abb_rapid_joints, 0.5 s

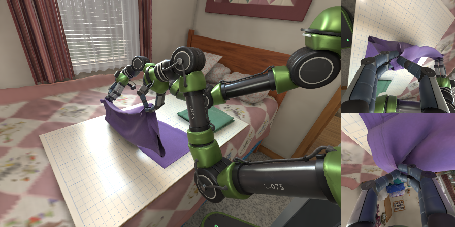R joints 6 52 59 14 -61 -133, 858 -180 213, 30 64 -70, -82 55 15, 0, tips 0 -4 140, 12 8 144, -12 7 144. L joints -32 34 120 -19 -98 -169, 573 -33 311, 29 -7 -95, 94 -14 30, 0, tips 0 5 140, 12 -7 144, -12 -8 144. Torso joints 472. Base. Camera 347 438 614, 24 -82 -53, -94 -33 9
T_ROB_R: MoveAbsJ [5.5,51.6,58.9,14.0,-61.4,-133.0], vmax, fine, tool0;
T_ROB_R: g_MoveTo 0.0;
T_ROB_R: Set_thumb [0.0,-3.8,140.4];
T_ROB_R: Set_index [11.5,8.2,144.4];
T_ROB_R: Set_middle [-11.5,6.6,143.7];
T_ROB_L: MoveAbsJ [-32.4,33.9,120.4,-18.9,-98.4,-168.6], vmax, fine, tool0;
T_ROB_L: g_MoveTo 0.0;
T_ROB_L: Set_thumb [0.0,4.6,140.4];
T_ROB_L: Set_index [11.5,-7.1,143.8];
T_ROB_L: Set_middle [-11.5,-8.0,144.5];
Set_torso [472.0];
Set_base [0.0,0.0,0.0];

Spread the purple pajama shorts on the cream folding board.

T_ROB_R: MoveAbsJ [5.8,50.7,58.4,14.4,-60.1,-133.6], vmax, fine, tool0;
T_ROB_R: Set_thumb [0.0,16.4,127.5];
T_ROB_R: Set_index [11.5,-11.9,133.9];
T_ROB_R: Set_middle [-11.5,-11.5,133.7];
T_ROB_L: MoveAbsJ [-33.1,31.9,120.0,-19.5,-96.5,-168.6], vmax, fine, tool0;
T_ROB_L: Set_thumb [0.0,-15.5,127.6];
T_ROB_L: Set_index [11.5,11.3,134.0];
T_ROB_L: Set_middle [-11.5,12.9,133.5];
